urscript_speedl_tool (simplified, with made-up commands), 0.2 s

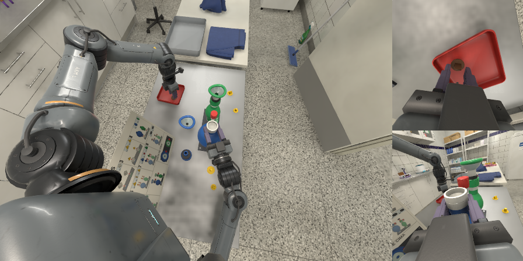R 67 554 241, -27 0 96, 96 0 27, 47. L -144 725 551, 0 100 1, -59 0 81, 34. Base. Head 49 67. Camera 1508, 0 92 39, 100 0 0

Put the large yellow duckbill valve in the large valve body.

right: speedl(in_tool([0.000, 0.000, 0.000, 0.00, 0.00, 0.00]), a=5)
right: rq_move(156)
left: speedl(in_tool([0.001, -0.004, -0.067, 0.00, 0.00, 0.00]), a=5)
left: rq_move(163)
set_base([0.000, 0.000, 0.00])
set_head([0.00, 0.00])
